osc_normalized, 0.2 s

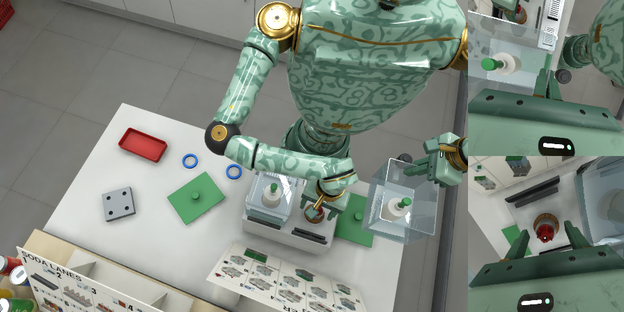R 433 -63 953, 14 -3 -99, -29 -96 -1, 70. L 345 134 1106, -8 -38 -92, -98 18 1, 3. Base. Camera 719 -230 1869, -42 -9 -90, -15 99 -3

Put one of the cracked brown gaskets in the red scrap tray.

[0.000, -0.002, -0.117, 0.000, 0.000, 0.000, -0.28, 0.000, 0.000, 0.000, 0.000, 0.000, 0.000, 1.00, 0.000, 0.000, 0.000]
